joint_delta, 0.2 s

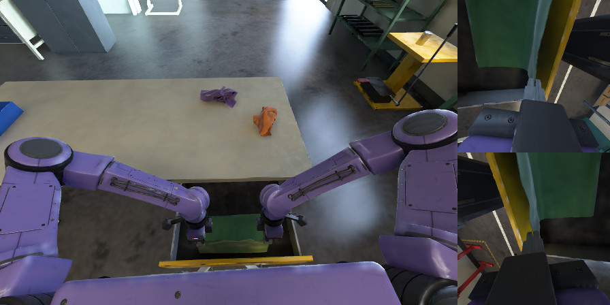R joints 103 35 37 132 -74 -57 11, 225 -146 797, -34 1 -94, 94 -3 -34, 2. L joints 91 30 52 126 -72 -69 17, 231 89 796, -34 1 -94, -94 3 34, 2. Torso joints 769. Base. Head -3 54. Camera 123 -4 1475, 58 -3 -81, -5 -100 0

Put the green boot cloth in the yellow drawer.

R480487502451482510483498 L483492500451483507472498 B500500500
